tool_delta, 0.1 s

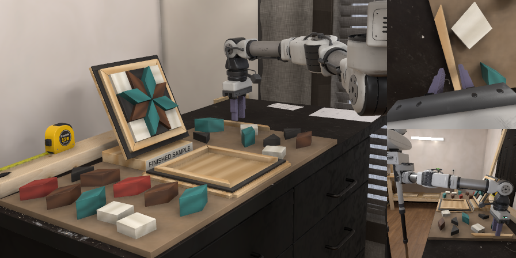R 134 408 1720, 1 100 0, -60 1 -80, 33. Base. Camera 460, -1 25 97, 100 4 0

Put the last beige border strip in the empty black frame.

R501501515500500500500
